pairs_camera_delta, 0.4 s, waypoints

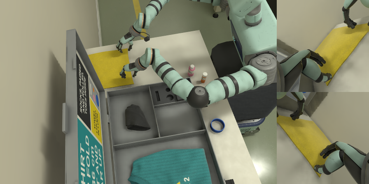R -73 -236 1289, -6 54 84, -96 21 -20, 32, tips 13 18 104, 18 62 105, 3 62 105. L -47 -87 1199, -6 50 87, 100 2 6, 33, tips 12 -17 105, 18 -62 105, 4 -63 105. Base. Camera 1024, -7 -50 -86

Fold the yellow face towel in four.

R: position x=+0 y=+1 z=+0 grip=+2 thumb thumb_x=+0 thumb_y=-1 thumb_z=+0 index index_x=+0 index_y=+1 index_z=+0 middle middle_x=+0 middle_y=+0 middle_z=+0 | L: position x=+0 y=+1 z=-1 grip=+1 thumb thumb_x=+0 thumb_y=+1 thumb_z=+0 index index_x=+0 index_y=+0 index_z=+1 middle middle_x=+0 middle_y=+0 middle_z=+0 | base forward=+0 left=+0 turn_left=+0.0
